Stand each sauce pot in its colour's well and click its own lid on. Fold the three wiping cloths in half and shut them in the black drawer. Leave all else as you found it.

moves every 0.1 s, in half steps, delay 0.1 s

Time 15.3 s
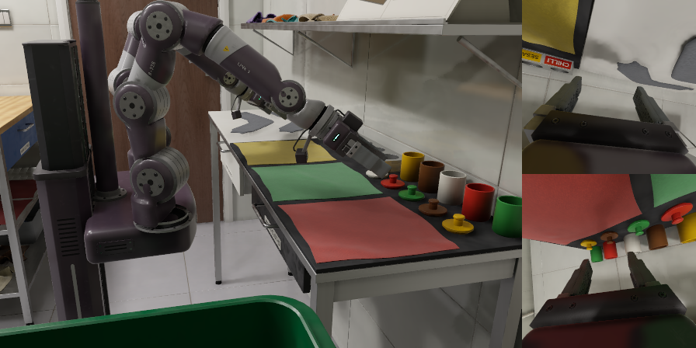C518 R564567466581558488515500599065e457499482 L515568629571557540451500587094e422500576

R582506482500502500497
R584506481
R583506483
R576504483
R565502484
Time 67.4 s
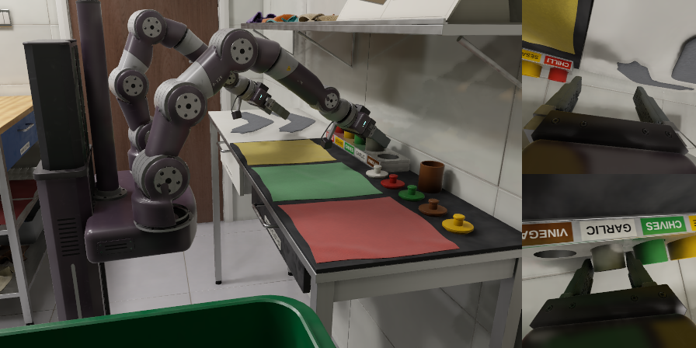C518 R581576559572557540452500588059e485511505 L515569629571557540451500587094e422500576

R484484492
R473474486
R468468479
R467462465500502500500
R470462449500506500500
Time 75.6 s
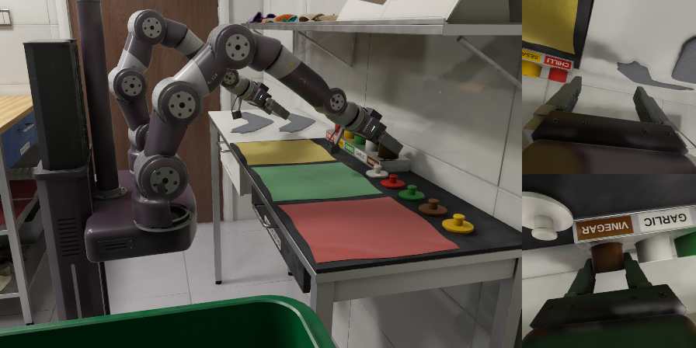C518 R586576540576557531463500593051e485509499 L515569629571557540451500587094e422500576

R497508501e502502501
R498504499e502502501
R498504499e502502501
R498498499
hold
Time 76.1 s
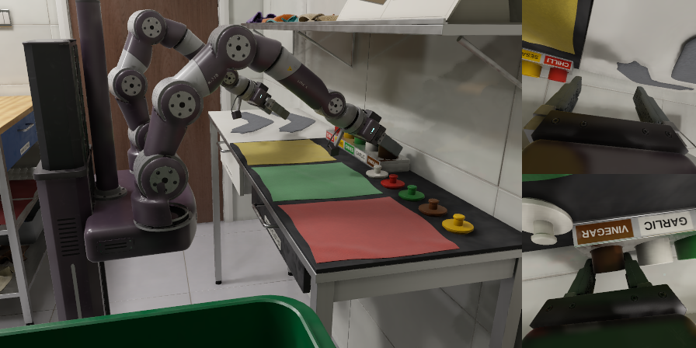C518 R586577540577556531463500593051e485509499 L515569629571557540451500587094e422500576

hold
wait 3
R498498499500500500510
R498498499500500500508
hold
hold
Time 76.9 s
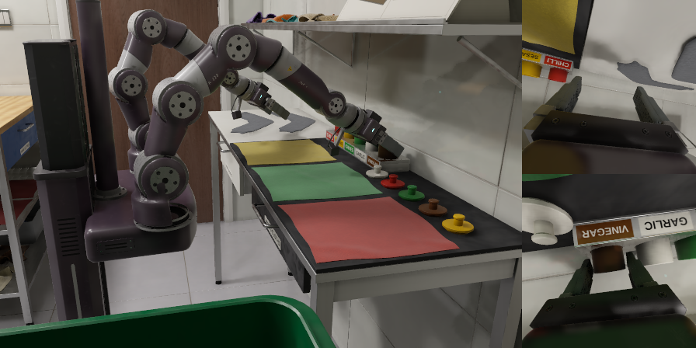C518 R586577540576557530463500593059e485509499 L515569629571557540451500587094e422500576

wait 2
R493492496
R485486494
R476478490
R469472486
R458464481
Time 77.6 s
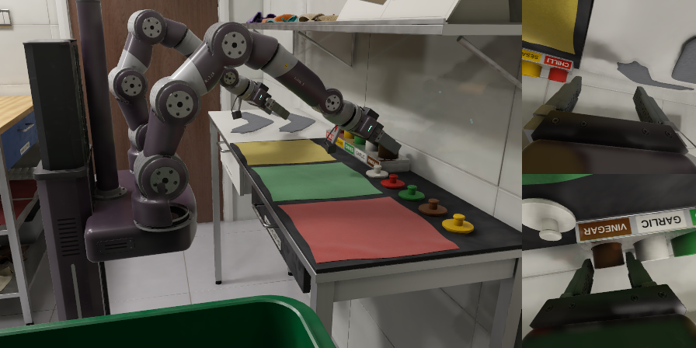C518 R583574539576557530463500593059e482507498 L515569629571557540451500587094e422500576

R451464472499502502494
R449482460499504502500
R453504448500506500494
R459518445500508500500
R464526448499508502494
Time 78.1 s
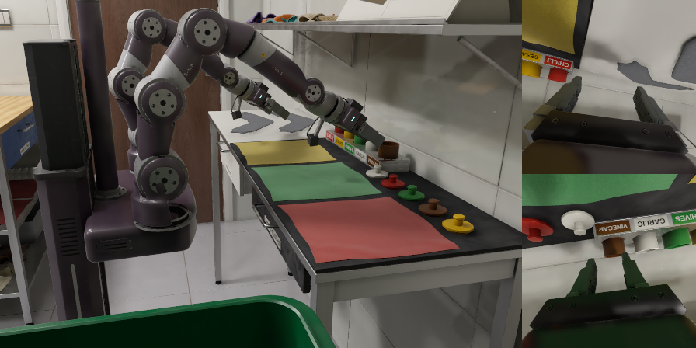C518 R571569530577557528466500594046e469502493 L515569629571557540451500587094e422500576

R476530456499508502500
R485530468500506500496
R491524477500504500500
R496516487
R497506492
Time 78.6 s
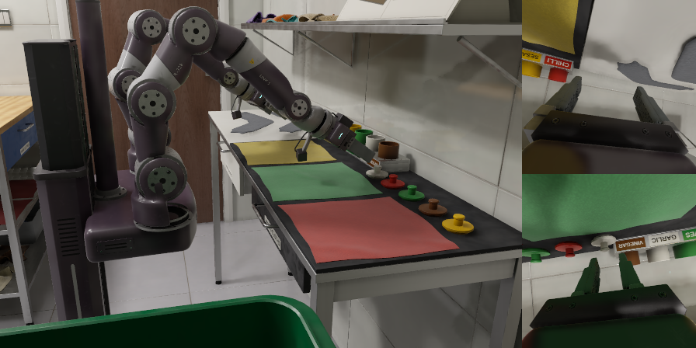C518 R565576520579557524471500596036e466501490 L515569629571557540451500587094e422500576

hold
hold
hold
R504502502
R512508504
R521514504500502500500
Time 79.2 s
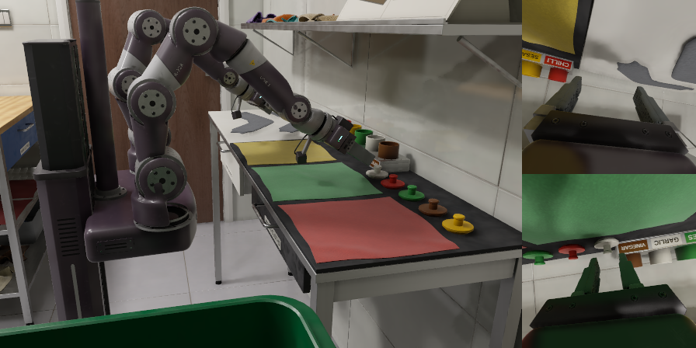C518 R565577519579557524471500596036e467502490 L515568629571557540451500587094e422500576

R527518505
R529520506
R529518506
R521512504
R512506502
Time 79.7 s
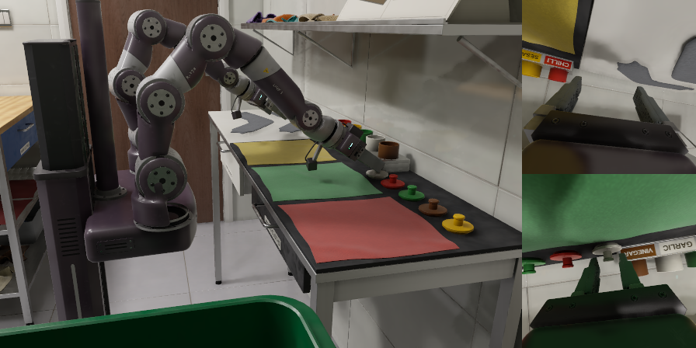C518 R572582521579558523472500596036e475505492 L515569629571557540451500587094e422500576

R504502500
hold
R498498499
hold
R498498499500500500464
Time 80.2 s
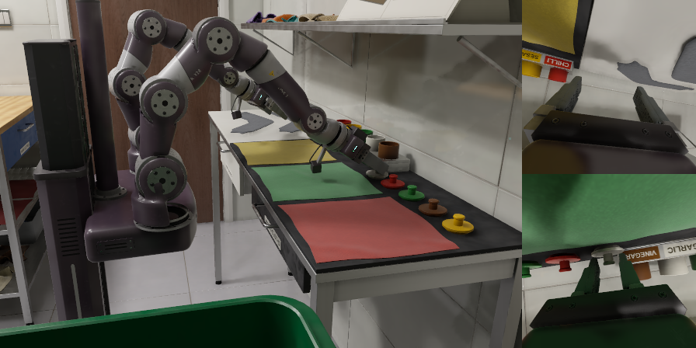C518 R574584521579557523472500596036e477506493 L515569629571557540451500587094e422500576

hold
hold
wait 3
R498490499
R498480499
R496468498
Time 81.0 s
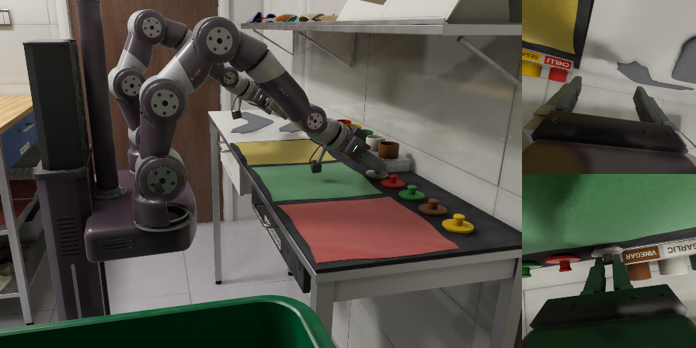C518 R574583521579557523472500596018e477506493 L515569629571557540451500587094e422500576

R495460502
R493450514500498500500
R490444528500494500500
R489448544500490500500
R490456558500488500500
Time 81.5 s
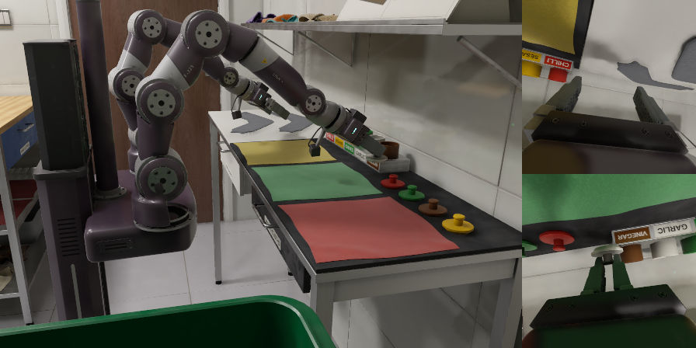C518 R573572524578557524470500595018e471502492 L515569629571557540451500587094e422500576

R497468566500486500500
R506478571500486500500
R514488573501488498500
R521496572501490498500
R523498568501490498500
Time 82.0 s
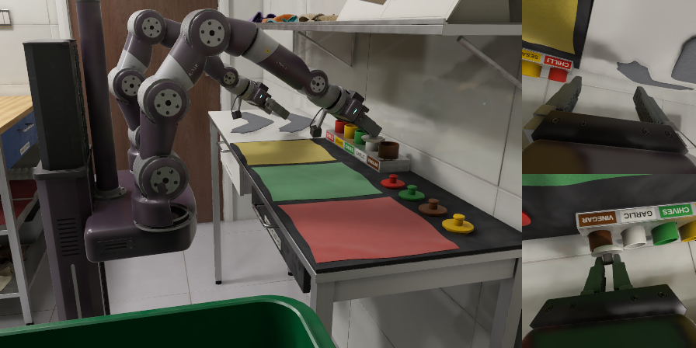C518 R574565541575558533459500591018e473502496 L515569629571557540451500587094e422500576

R520498562501492498500
R515500553500492500500
R512498542500494500500
R508498529
R505498516501498498500
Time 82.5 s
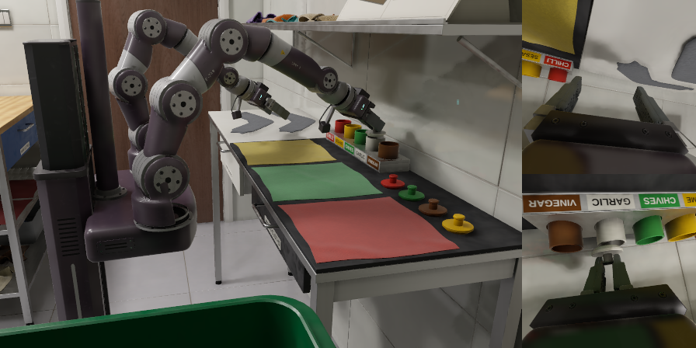C518 R580565556572558538453500588018e481507503 L515569629571557540451500587094e422500576

R501498507
hold
R498498499
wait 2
R498500499
R498502499
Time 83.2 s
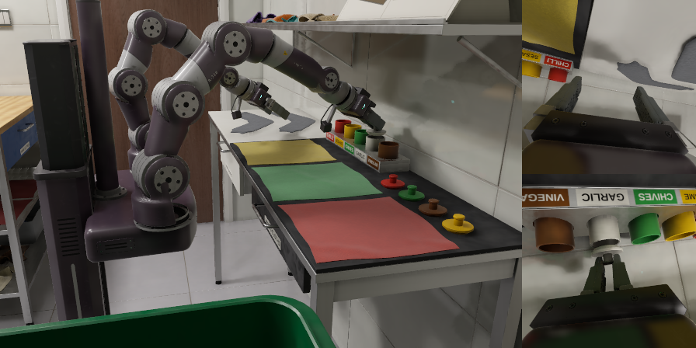C518 R580565559572557539452500588018e482508504 L515569629571557540451500587094e422500576

R498504499502498501500
R499504497
R499504497
R498504499
R498506499
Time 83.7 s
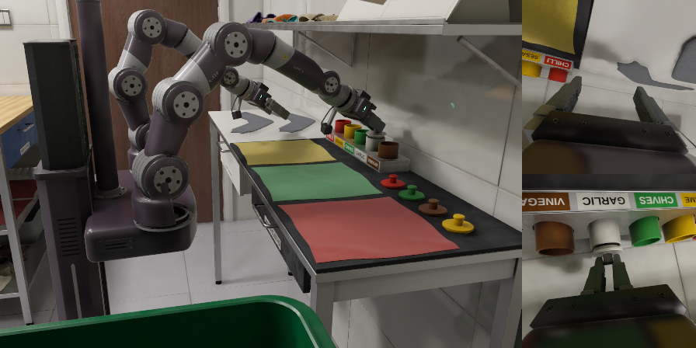C518 R581567558571557540451499587018e482508504 L515569629571557540451500587094e422500576

R498506499
R498506499
R498504499
R498504499
R498506499
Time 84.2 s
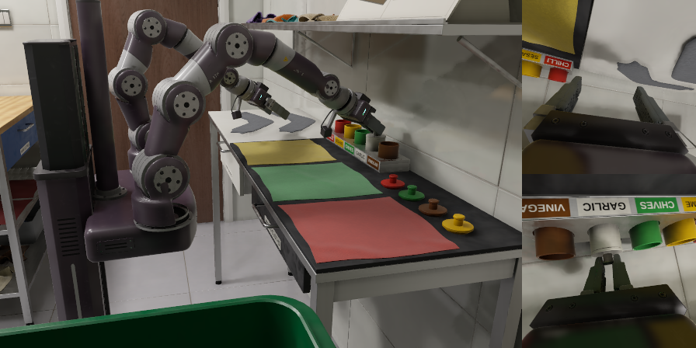C518 R581568559571557540451499587018e483508504 L515569629571557540451500587094e422500576

R498508499
R498510499
R498498499
R498498499499500502500
hold
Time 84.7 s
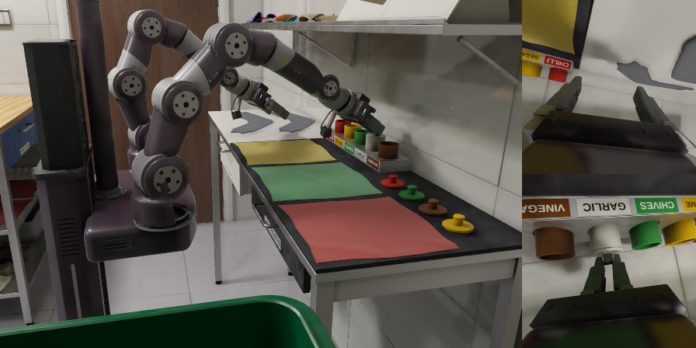C518 R580568559571557540451499587018e483509504 L515569629571557540451500587094e422500576

hold
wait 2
R498500499
R498502499
R498504499
hold
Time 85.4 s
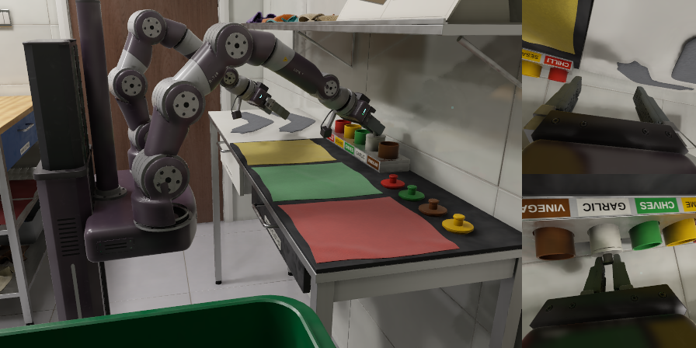C518 R580568559572557540451500587018e483508504 L515568629571557540451500587094e422500576

R500506500
R500508500
R500510500
R500512500
R500514500
R500516500
hold
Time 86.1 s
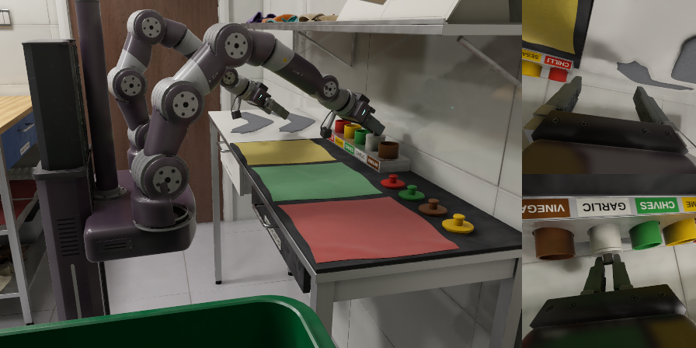C518 R580569559572556540451500587018e483509504 L515568629571557540451500587094e422500576

R500518500
R500520500
R500522500
R500524500
R500526500
hold
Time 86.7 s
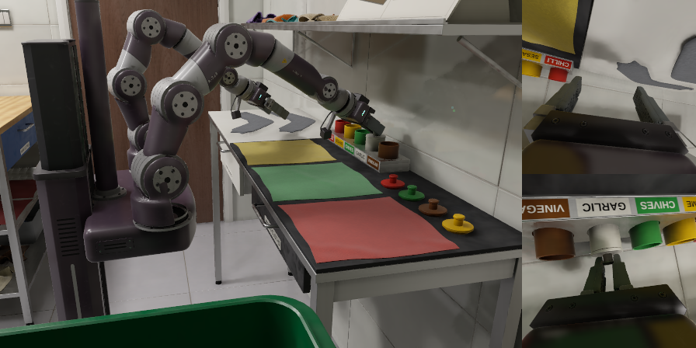C518 R580569559573555541451500587018e483509504 L514568629571557540451500587094e422500576

hold
R500528500
R500530500
R500532500
R500534500
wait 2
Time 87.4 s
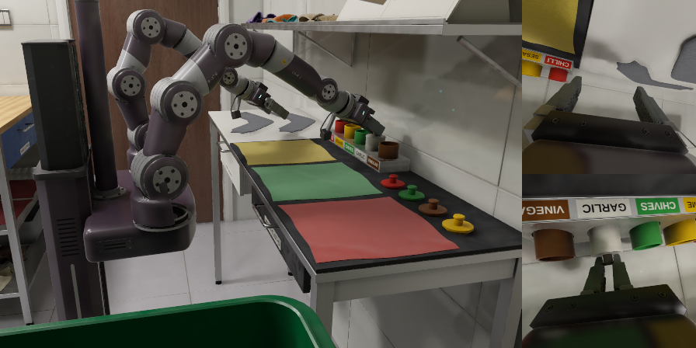C518 R580569559573554541451500587018e483509504 L514568629571557540451500587094e422500576

hold
R500532500
hold
R500536500
hold
R500538500
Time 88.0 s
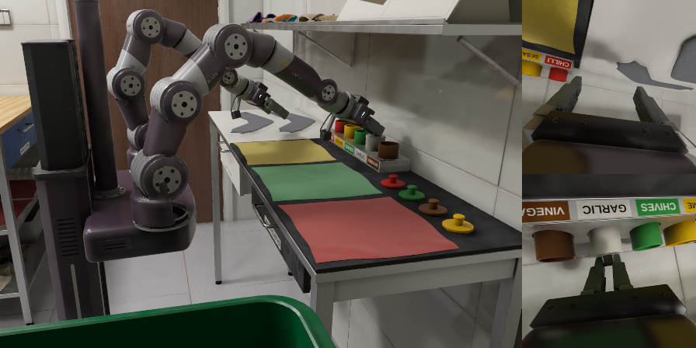C518 R580569559574554541452500587018e483509504 L514568629571557540451500587094e422500576

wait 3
R500542500
hold
R500544500
hold
R500546500
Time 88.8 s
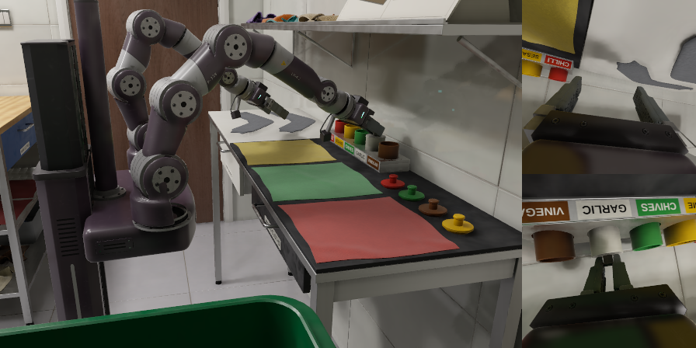C518 R580569559574553541452500588018e483509504 L514568629572557540451500587094e422500576

hold
hold
R500538500
R500532500
R500526500
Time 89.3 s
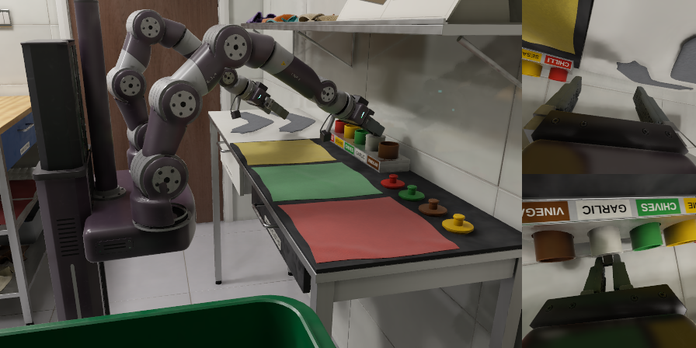C518 R580569559574553541452500588018e483509504 L514568629571557540451500587094e422500576

R501520498
R501512498
R500506500
R500498500
R498494499
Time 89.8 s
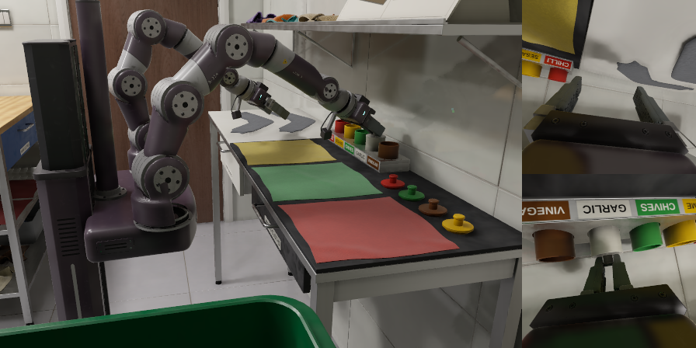C518 R581569559572556540451500587018e483509504 L515568629571557540451500587094e422500576

R498492499
hold
hold
hold
R498502499
R496504498500500500518
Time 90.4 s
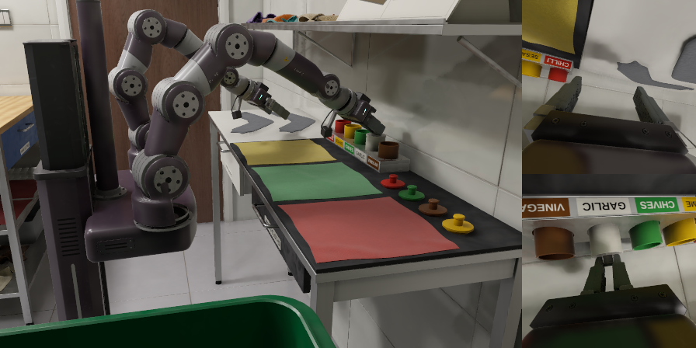C518 R581569559571557540451499587018e483509504 L515568629571557540451500587094e422500576

hold
R498502499
hold
hold
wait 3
R490496493
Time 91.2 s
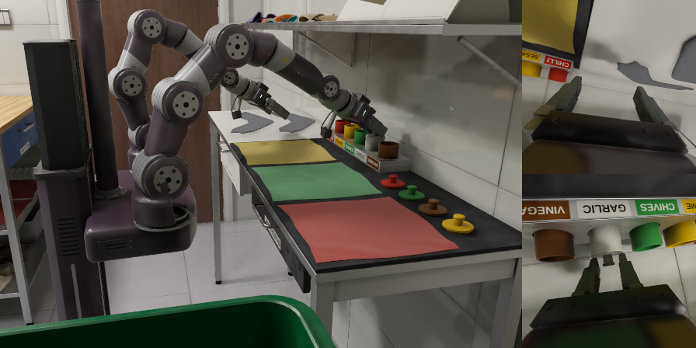C518 R581569559571557540451500587036e483509504 L515569629571557540451500587094e422500576

R480492487
R467484481
R460480472
R459484454498504499500
R464494434498508499500
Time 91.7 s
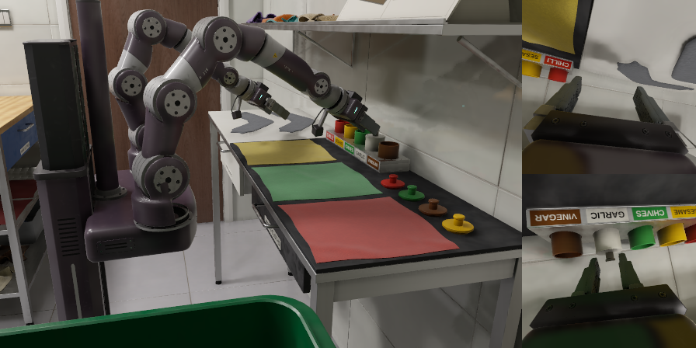C518 R573566554572557540452500588036e477505501 L515569629571557540451500587094e422500576

R476502420500514500500
R488510410500516500500e477478475
R494516404499518502500e483482476
R495516401499520502500
R496516399500520500500
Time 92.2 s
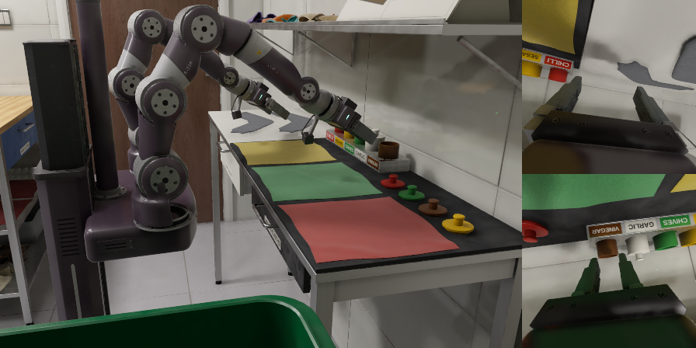C518 R569568532576557530464500593036e469500493 L515569629571557540451500587094e422500576

R496516399500520500500
R498518404500520500500
R503522411500520500500
R508522428498516499500
R512522443498512499500
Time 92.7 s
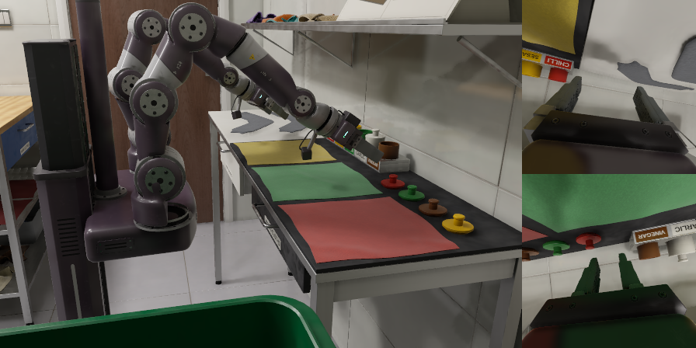C518 R568574509580557516480500598036e466500488 L515568629571557540451500587094e422500576

R510516460500510500500
R507510474
R503504486500504500500
hold
hold
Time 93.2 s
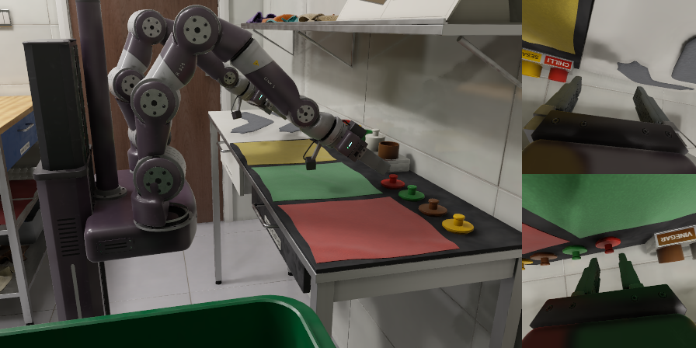C518 R570577501581557511486500599036e469501487 L515568629571557540451500587094e422500576

hold
R504504502
R510508503
R519514503
R525518504
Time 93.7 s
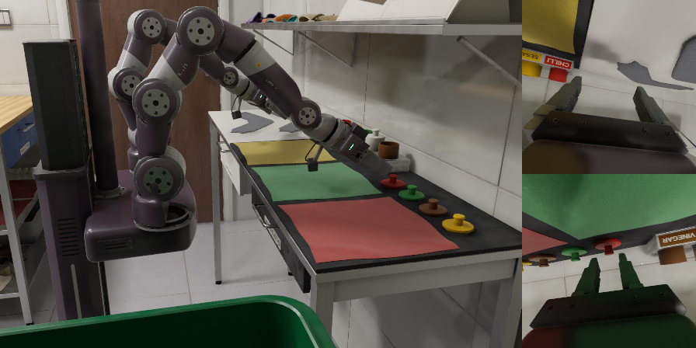C518 R572578501581557511487500599036e471501487 L515568629571557540451500587094e422500576

R529520504
R527518505
R519512503498498499500
R512506502
R504502500500500500500
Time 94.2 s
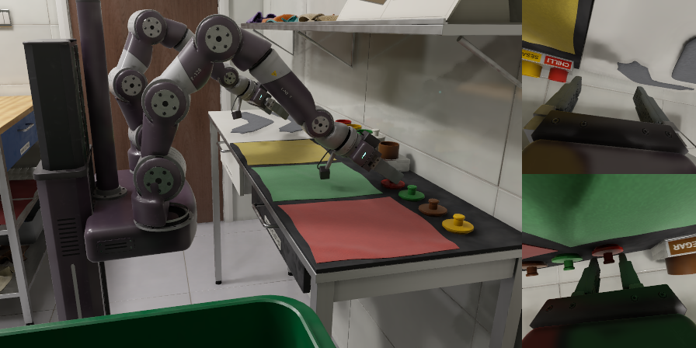C518 R579583503581557511486501599036e479505488 L515569629571557540451500587094e422500576

hold
hold
R497498501500500500464
hold
R498498499
hold
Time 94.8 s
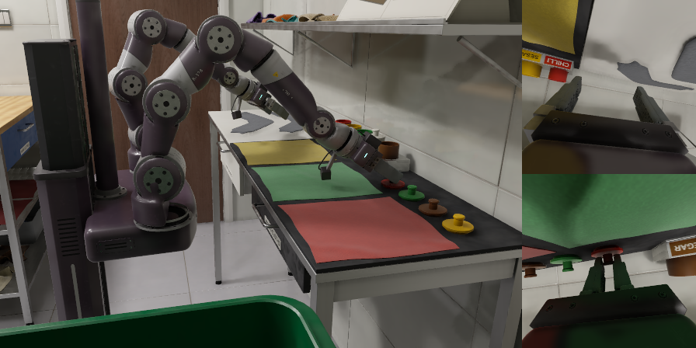C518 R579584503581558511486500599019e480505489 L515569629571557540451500587094e422500576

hold
hold
R497488501
R496476503
R495460504
R492450511501498498500
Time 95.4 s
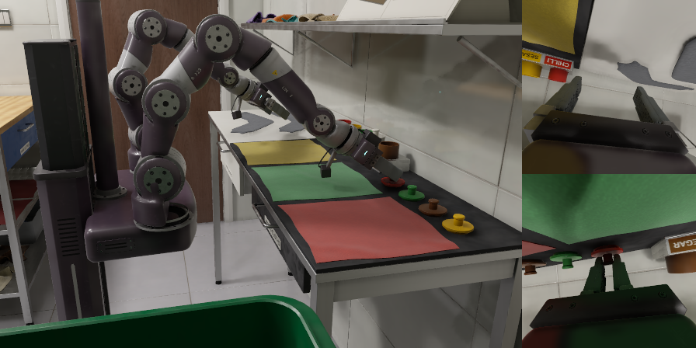C518 R579582503581558511486500599018e478504489 L515569629571557540451500587094e422500576

R486448536501492498500
R480454560500486500500
R477460578500482500500
R474466588500480500500
R472476592500480500500
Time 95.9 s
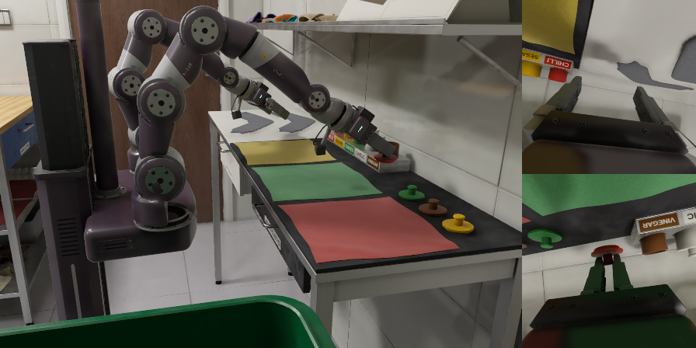C518 R575570514580557518477500597018e471501490 L515569629571557540451500587094e422500576

R472484596500478500500
R473490599500478500500
R474494602502478501500
R472496601502480501500
R472496601500480500500
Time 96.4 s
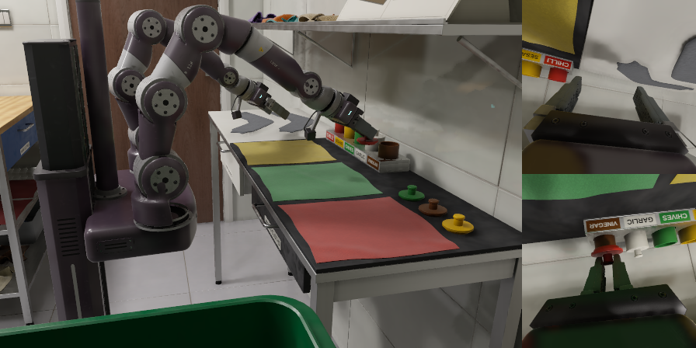C518 R569566538575558533460500591018e469500494 L515569629571557540451500587094e422500576

R471496598501480498500
R471498598501480498500
R471498598500480500500
R471498600500480500500
R471496598502482501500
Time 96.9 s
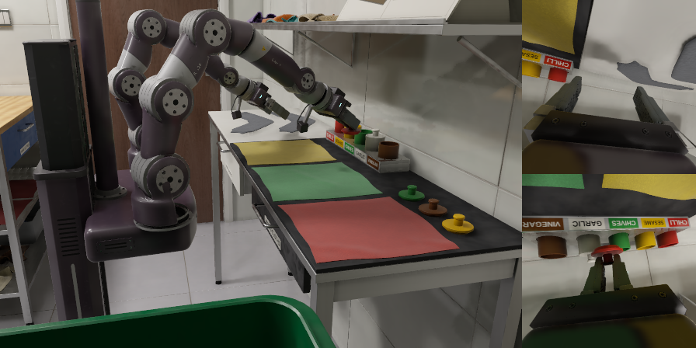C518 R563565563568558546444500583018e472502501 L515569629571557540451500587094e422500576

R472496596503482499500
R479498597501484498500
R486498596500484500500
R494498594500486500500
R501498593503488499500
